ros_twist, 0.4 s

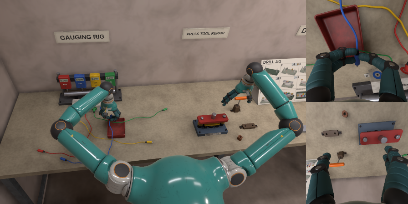R 445 -424 1066, 10 1 -100, 3 100 2, 126, tips 0 -75 146, 12 74 147, -12 74 147. L 533 267 910, -1 -1 -100, 29 96 -1, 4, tips 0 12 129, 12 -8 130, -12 -10 131. Base. Camera -365 215 1923, 70 -15 -70, -16 -99 5

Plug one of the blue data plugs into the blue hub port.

right_twist: {linear: {x: 0.000, y: 0.000, z: 0.000}, angular: {x: 0.00, y: 0.00, z: 0.00}}
right_gripper: {position: 0.126}
right_thumb: {thumb_x: 0.000, thumb_y: 0.000, thumb_z: 0.000}
right_index: {index_x: 0.000, index_y: 0.000, index_z: 0.000}
right_middle: {middle_x: 0.000, middle_y: 0.000, middle_z: 0.000}
left_twist: {linear: {x: 0.124, y: 0.110, z: -0.060}, angular: {x: 0.02, y: 0.02, z: 0.52}}
left_gripper: {position: 0.000}
left_thumb: {thumb_x: 0.000, thumb_y: 0.000, thumb_z: 0.000}
left_index: {index_x: 0.000, index_y: 0.000, index_z: 0.000}
left_middle: {middle_x: 0.000, middle_y: 0.000, middle_z: 0.000}
cmd_vel: {linear: {x: 0.000, y: 0.000}, angular: {z: 0.000}}
